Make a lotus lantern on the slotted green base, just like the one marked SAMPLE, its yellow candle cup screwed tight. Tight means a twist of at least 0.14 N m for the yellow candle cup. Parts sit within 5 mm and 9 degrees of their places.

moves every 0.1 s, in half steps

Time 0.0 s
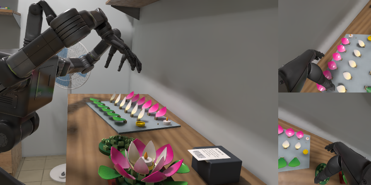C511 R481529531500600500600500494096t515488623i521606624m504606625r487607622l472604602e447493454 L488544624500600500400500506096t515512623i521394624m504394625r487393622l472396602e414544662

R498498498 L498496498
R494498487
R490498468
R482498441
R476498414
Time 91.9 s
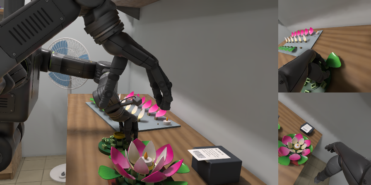C511 R501529373500600500597500525096t515488623i521606624m504606625r487607622l472604602e428528332 L501593475522597494462503408010t515472624i515435625m507457573r490460565l479460559e466538530

L495508503r500500501l500501501
hold
Lm500500501
L500500502
Li499499500
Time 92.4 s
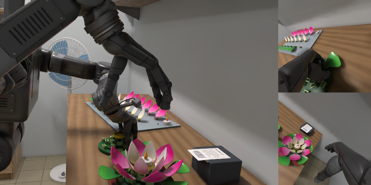C511 R501529374500600500597500526096t515488623i521606624m504606625r487607622l472604602e428528332 L501594475522597494462503408011t515472624i515435625m506457574r490460566l479461560e466539530

hold
Li499499501
hold
hold
L500494502
L500482502t500501500i500498500
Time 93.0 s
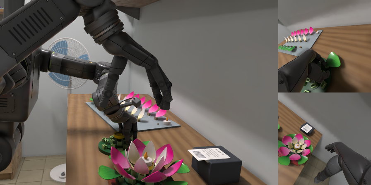C511 R501529374500600500597500526096t515488623i521606624m504606625r487607622l472604602e428528332 L501594475522597494462503408011t515472624i515435626m506457574r490460566l479461560e466539530

L495460518500510500500t500503501i500496500e502466525
L490440543500526500500i500497499e497428560
L486442583498548500500t500502500e477420620
L479458618498566500500e441436669
L473478633498576502500e401470696
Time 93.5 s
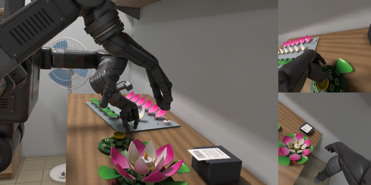C511 R501529373500600500597500526096t515488623i521606624m504606625r487607622l472604602e428529332 L498582490519597487435503424015t515474624i515432625m506456575r490460566l479461560e461524554

L473488628498580502500e370484685
L475494616498578500500e349488660
L478496610500578500500e339488632
L479496602498576500500e345488597
L483498590498566500500
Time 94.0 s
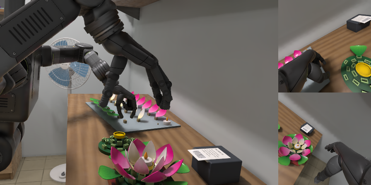C511 R501529374500600500597500526096t515488623i521606624m504606625r487607622l472604602e428529332 L492581519505597477401501484016t515475624i515431625m506456575r490460566l479461560e424521593

L487498579498556500500
L490498569498550502500
L492498568498548502500
L492498568500548500500
L490498567500548500500
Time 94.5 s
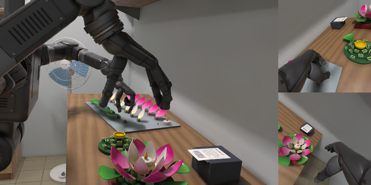C511 R501529374500600500597500526096t515488623i521606624m504606625r487607622l472604602e428529332 L488580537493597476404501529016t515475624i515431625m506456575r490460566l479461560e405519600

L488500567500548500500
L485502575500552500500e485530504
L481504588500562502500e502542500
L479508602500568502500e517536496
L479520604498566500500
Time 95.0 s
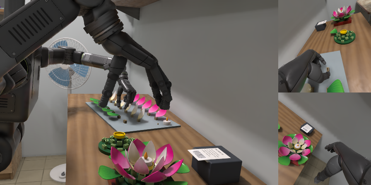C511 R501529374500600500597500526096t515488623i521606624m504606625r487607622l472604602e428529332 L484581559482597482430500572016t515475624i515431625m506456575r490460566l479461560e403527601

L480534594498558500500
L487538563500540502500
L494532527502520502500
L499520506
L498508500502502500500
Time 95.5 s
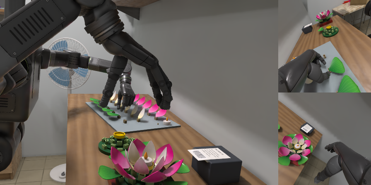C511 R501529374500600500597500526096t515488623i521606624m504606625r487607622l472604602e428529332 L481589573477596487454501589016t515475624i515431625m506456575r490460566l479461560e409531599

hold
hold
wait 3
L502498500
hold
hold
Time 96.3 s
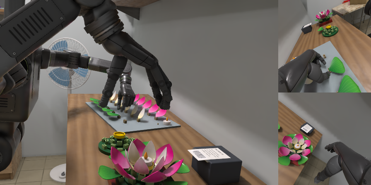C511 R501529374500600500597500526096t515488623i521606624m504606625r487607622l472604602e428529332 L482589573477597488455500589016t515475624i515431625m506456575r490460566l479461560e409531599

hold
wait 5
L498512498
L498526498502500500500
L496532497
L492528497
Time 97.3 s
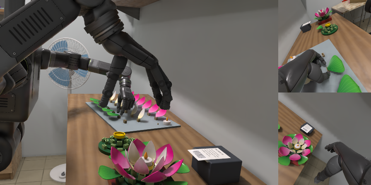C511 R501529374500600500597500526096t515488623i521606624m504606625r487607622l472604602e428529332 L481594572477597489455500589016t515475624i515431625m506456575r490460566l479461560e410533599

L492522497
L492516497
L494508499
L498502500
hold
Lt500498500i500501500
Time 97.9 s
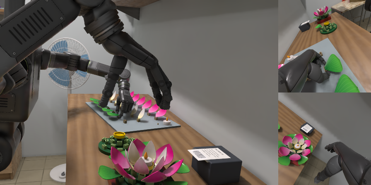C511 R501529374500600500597500526096t515488623i521606624m504606625r487607622l472604602e428529332 L480597572477597489455500589015t515475624i515431625m506456575r490460566l479461560e409534599

Lt500495500i500503500
hold
Lt500496500i500504500
Lt500497500i500504500
Lt500501500
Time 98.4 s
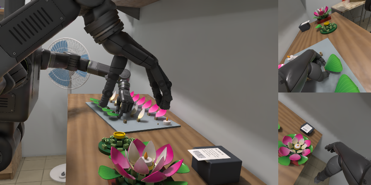C511 R501529374500600500597500526096t515488623i521606624m504606625r487607622l472604602e428529332 L480597572477597489455500589008t515470624i515436625m506456574r490460566l479461560e409534599

Li500504500
Li500504500
Li500504500
Lt500498500i500502500
Lt501493499i501506498m500500498r500500498l500499498
Lt501488497i502510496m500500497r500500497l501500497
Lt501488497i502511496m500500497l501500497
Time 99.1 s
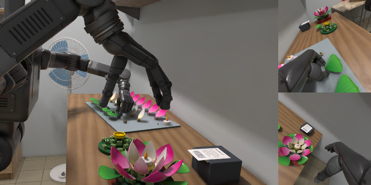C511 R501529374500600500597500526096t515488623i521606624m504606625r487607622l472604602e428529332 L480597572477597489455500589006t515469624i516440625m506456572r490460564l479461558e409534599

Lt501487496i502512496m500500497r500500497l501500497
L500496502m500500497r500500497
L500494502m500500497r500500497l500500498
L502492502t501489497m500500497r500500497l500500498
hold
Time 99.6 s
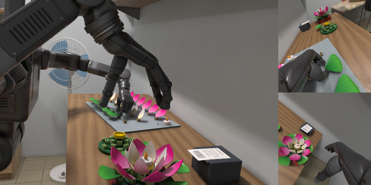C511 R501529374500600500597500526096t515488623i521606624m504606625r487607622l472604602e428529332 L480597572477597489455500589005t516468624i516440625m506456568r491460560l479461554e409534599

L504494503i502513496m500500497r500499497l500499498
L502498502t500494499i501507498m500500497l500499498
L502500502t500493498i501507498m500500497
L502498502t500491497i501508497m500499498r499499499l500499499
Lt500489497i501509497m500499498l500499499
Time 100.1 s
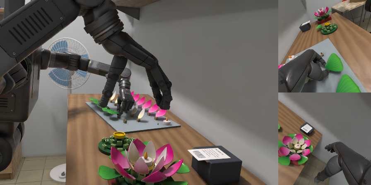C511 R501529374500600500597500526096t515488623i521606624m504606625r487607622l472604602e428529332 L481596572477597489455500589001t516465623i516443624m506455564r490459557l478459552e409534599

L500496500
L500494500t500490497r500499499l500499499
L500488502e504490501
L500484502
L500478500
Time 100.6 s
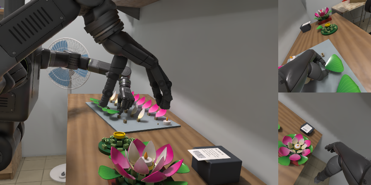C511 R501529374500600500597500526096t515488623i521606624m504606625r487607622l472604602e428528332 L481593572477597489455500589001t515465624i516443625m506455563r490458556l478458551e409532599

L498474498
L500480500
hold
hold
hold
L501484496500508500500t502490497i502511496r500499500
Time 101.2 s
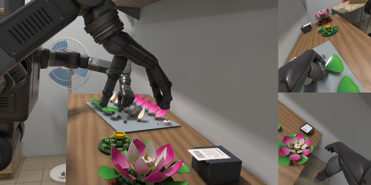C511 R501529374500600500597500526096t515488623i521606624m504606625r487607622l472604602e428528332 L481590572477597489455500589001t515465624i516443625m506455563r490458556l478458551e409531599

L504470486500518500500t502489497i502512496
L513464455498542500500
L521470424498568500500e585492468
L525478409500582500500t501488496e608492453
L526486407500590500500e612496439
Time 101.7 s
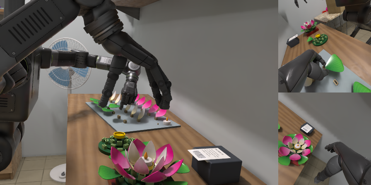C511 R501529374500600500597500525096t515488623i521606624m504606625r487607622l472604602e428529332 L484583559475597499497500600001t515465624i516443625m506455563r490457556l478458551e424529593

L521494412498590500500e605500432
L518498420498590500500e598500425
L517498424498590500500e588498420
L517498424498588500500e583486415
L517500424498590500500e578464408
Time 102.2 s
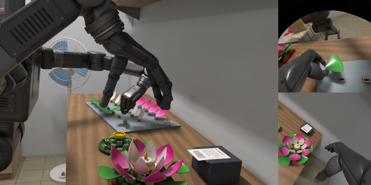C511 R501529374500600500597500526096t515488623i521606624m504606625r487607622l472604602e428529332 L490583538481597516571502570001t515465624i516443625m506455563r490457556l478458551e449528573

L515500425498590500500e571444401
L515498427498590500500e559442397
L515500427498592500500e549462400
L515502425498590500500e538482408
L515504423498590502500e529492413
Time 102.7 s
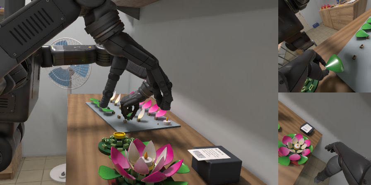C511 R501529374500600500597500525096t515488623i521606624m504606625r487607622l472604602e428529332 L495583519498597523600503496001t515465624i516443625m506455563r490457556l478458551e463518548

L518506420500590502500e525502413
L518514416500590502500e520522420
L518528420500582500500e514536431
L516536432500570500500e508540443
L508534457498544500500e505536464
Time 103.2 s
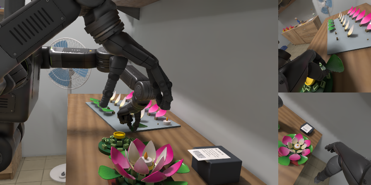C511 R501529374500600500597500526096t515488623i521606624m504606625r487607622l472604602e428528332 L500589498513597519570505429001t515465624i516443625m506455563r490457556l478458551e468523528

L502524484498518500500e502526486
L500512500
hold
L498500502
hold
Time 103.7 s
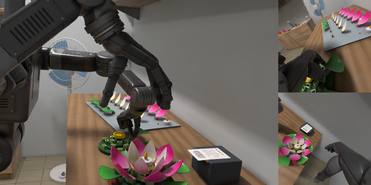C511 R501529374500600500597500526096t515488623i521606624m504606625r487607622l472604602e428529332 L501593496514597517564504423001t515465624i516443625m506455563r490457556l478458551e468527527

hold
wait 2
L497498504
Lt503488496
hold
L498498502
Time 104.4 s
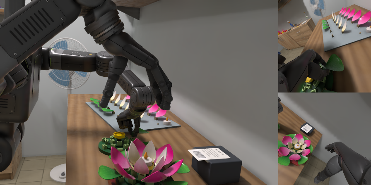C511 R501529374500600500597500526096t515488623i521606624m504606625r487607622l472604602e428529332 L500593496514598517564504423001t517465624i516443625m506455563r490457556l478458551e468527527

hold
hold
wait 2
Lt500488496i502511496
hold
hold
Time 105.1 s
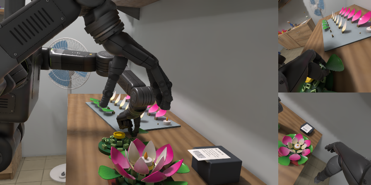C511 R501529374500600500597500526096t515488623i521606624m504606625r487607622l472604602e428529332 L500593496514598517564504423001t516465624i516443625m506455563r490457556l478458551e468527527

L498498502500504498500
L500498500502510498500
L500500500502512500500
L500504500500508500500
L500504502
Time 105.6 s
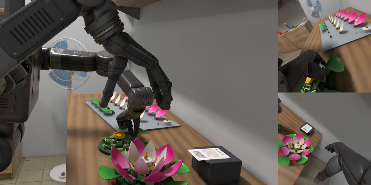C511 R501529374500600500597500526096t515488623i521606624m504606625r487607622l472604602e428529332 L501593496516597517559504419001t516465624i516443625m506455563r490457556l478458551e468526527

L498504502e500512498
L498504502
L498506502
L498504502
L496502499
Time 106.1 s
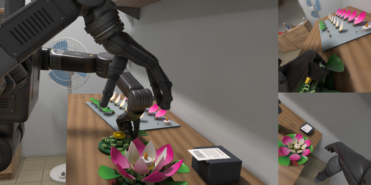C511 R501529374500600500597500526096t515488623i521606624m504606625r487607622l472604602e428529332 L500595496516597517559504419001t516465624i516443625m506455563r490457556l478458551e468528528

L496502497
L496504499
hold
hold
hold
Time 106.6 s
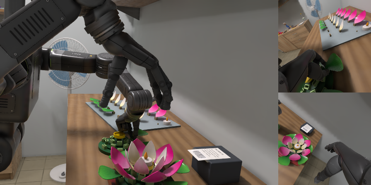C511 R501529374500600500597500526096t515488623i521606624m504606625r487607622l472604602e428529332 L500595495516597517559504419001t516465624i516443625m506455563r490457556l478458551e468529527

L498500502t501493498i501506498
Lt500499500i500501500
Lt500501500i500499500
Lt500502500i500499500
Lt500502500i500498500
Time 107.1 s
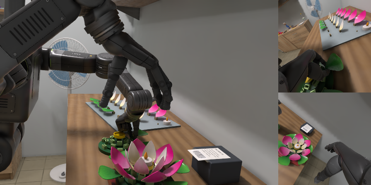C511 R501529374500600500597500526096t515488623i521606624m504606625r487607622l472604602e428529332 L500596495516597517559504419003t516467624i516441625m506455563r490457556l478458551e468529527

Lt500503500i500497500
Lt499504500i499496500
Lt499504500
Li500499500
Li500499500m500502503r500501502l501502502
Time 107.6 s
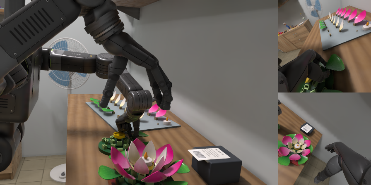C511 R501529374500600500597500526096t515488623i521606624m504606625r487607622l472604602e428529332 L500596495516597517559504419010t516471624i516437625m506455563r490457556l478458551e468529527

L498494500i500498500m500501504r500502506l500501503
L496486499i499498500m500501507l501502506
L496478499m500500506l500500504
L498476500m500500503r500500502l500500502e501480496
L505480495m500500502r500500502l500500502e502482486
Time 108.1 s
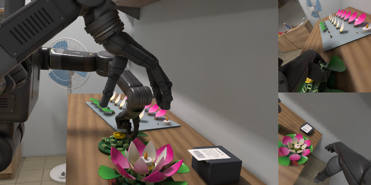C511 R501529374500600500597500526096t515488623i521606624m504606625r487607622l472604602e428528332 L500592495516597517559504419010t516471624i515435625m507457571r490459563l478460556e468527528

L518490484m500500502r500500502e503492468
L523500481r500500502
L514508488m500500502r500500502l500500501
L501512496m500500502
L496512501
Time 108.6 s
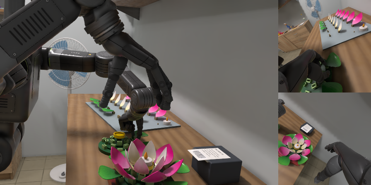C511 R501529374500600500597500525096t515488623i521606624m504606625r487607622l472604602e428528332 L503593491516597517559504419010t516471624i515435625m507457573r490459565l478460559e468527522

L496510501i500499500l501501501
hold
hold
hold
L498494502
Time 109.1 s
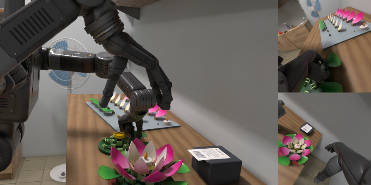C511 R501529374500600500597500526096t515488623i521606624m504606625r487607622l472604602e428528332 L503594491516597517559504419010t516471624i515435625m507457574r490459566l479461559e468528522

L500488502
L500480502
L498476502
L498478502e501482496
L498486502e501484494
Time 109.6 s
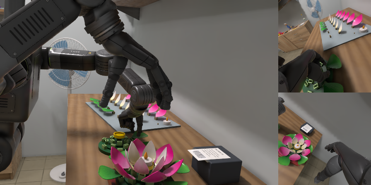C511 R501529374500600500597500526096t515488623i521606624m504606625r487607622l472604602e428528332 L503589492516597517559504419011t516471624i515434625m507457574r490459566l479461559e468525523

L500492502
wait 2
L498498502
hold
B499504500
B497516500
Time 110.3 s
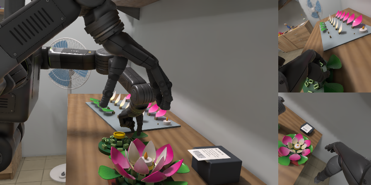C511 R501529374500600500597500526096t515488623i521606624m504606625r487607622l472604602e428528332 L503589492516597517559504419011t516471624i515434625m507457574r490459566l479461559e468524523

B494531500
B492544500
B490551500
B490552500
B491545500
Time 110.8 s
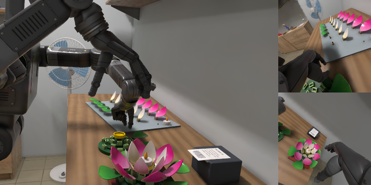C511 R490529396500600499597500526096t515488623i521606624m504606625r487607622l472604602e418528353 L492589514516597516559504419011t516471624i515434625m507457574r490459566l479461559e458523545

B494532500
B497517500
hold
hold
hold
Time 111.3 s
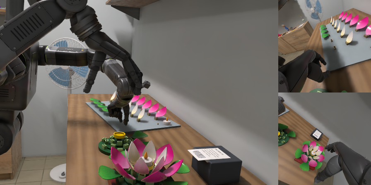C511 R487529403500600500597500525096t515488623i521606624m504606625r487607622l472604602e414529361 L489589521516597517559504419011t516471624i515434625m507457574r490459566l479461559e454524551

hold
hold
hold
hold
hold
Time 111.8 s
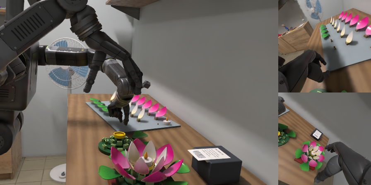C511 R487529403500600500597500526096t515488623i521606624m504606625r487607622l472604602e414528361 L489589521516597517559504419011t516471624i515434625m507457574r490459566l479461559e454524552

hold
hold
L496484514500486500500t500503500i500497500e500486502
L492472527500468500500e499474510
L489468551500446498500e498474528
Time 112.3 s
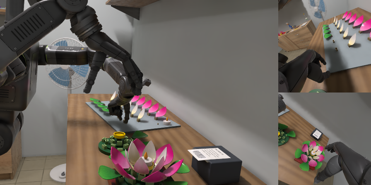C511 R487529403500600500597500526096t515488623i521606624m504606625r487607622l472604602e414529361 L488586523514597518567504426014t516473624i515432625m507457574r490459566l479461559e454521553

L484476568500430498500e495482548
L483484576498418498500t500501500e493490560
L483488574498414500500e489488561
L485490575500410500500e485490564
L484494568500410500500e481500572
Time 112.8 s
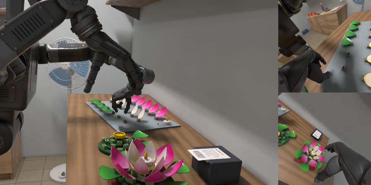C511 R487529403500600500597500526096t515488623i521606624m504606625r487607622l472604602e414528361 L484582542500597524599503489015t515475624i515432625m507457574r490459566l479461559e451517569

L484496568500412500500e474510583
L486496569500410500500e467510588
L486496569502410500500e459500587
L484498568502410500500e450502592
L484498566502412500500e440508594
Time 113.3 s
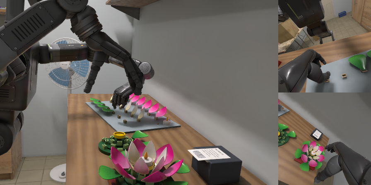C511 R487529403500600500597500526096t515488623i521606624m504606625r487607622l472604602e414529361 L480582559483597518576502565015t515475624i515432625m507457574r490459566l479461559e442518592

L482498568502412500500e430506595
L482498570500412500500e418500593
L481500574500412498500e408498590
L481504578502412500500e399502582
L480506582502412500500e399500572
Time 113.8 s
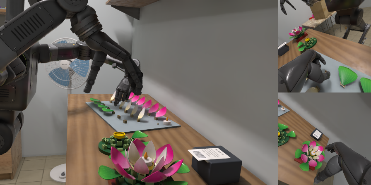C511 R487529403500600500597500526096t515488623i521606624m504606625r487607622l472604602e414529361 L476582577475597501506500600015t515475624i515432625m507457574r490459566l479461559e421519615

L478516580500418500500e400502560
L479526572500428500500e413504546
L485528546500454500500e446508526
L495524520500478500500e476510511
L499514504
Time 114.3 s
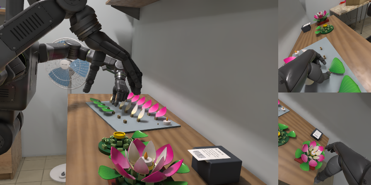C511 R487529403500600500597500525096t515488623i521606624m504606625r487607622l472604602e414529361 L472588591477597488455500590015t515475624i515432625m507457574r490459566l479461559e403520626

L500504500
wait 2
L500500502500500500500
hold
L500498500
hold
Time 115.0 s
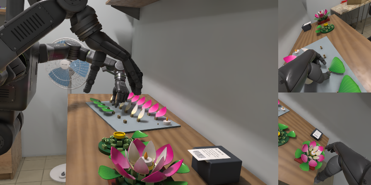C511 R487529403500600500597500526096t515488623i521606624m504606625r487607622l472604602e414529361 L473589591477597488455500589015t515475624i515432625m507457574r490459566l479461559e403521626

hold
L498514500
L498528498
L496534497
L494528497
